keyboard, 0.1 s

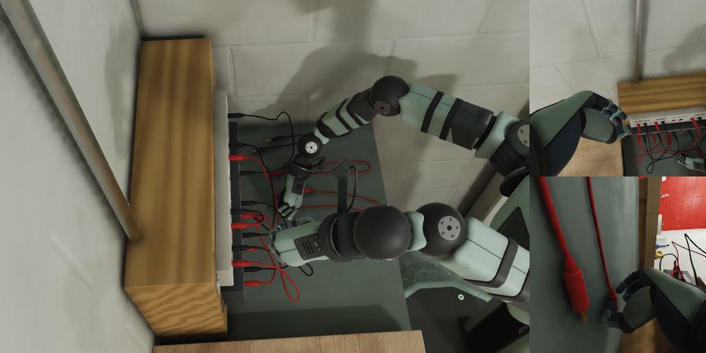R 32 1359 679, -56 82 -10, 10 -5 -99, 9, tips 15 24 90, 15 55 92, 5 36 62, -8 34 55. L 33 776 357, -8 79 60, 90 -20 39, 9, tips 13 -29 105, 18 -50 105, 3 -50 105, -10 -51 102. Base. Camera 1363, -1 87 50, 100 1 0

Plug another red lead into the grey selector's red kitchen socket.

R> f2 w1 x6 thumb 0 3 0 index 0 -3 0
